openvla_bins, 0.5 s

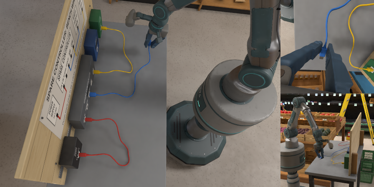R 38 -252 1092, -25 39 89, -96 -18 -19, 16. Base. Camera 1801, 8 -42 -90

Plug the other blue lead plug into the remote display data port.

102 140 105 133 98 63 0 128 128 128
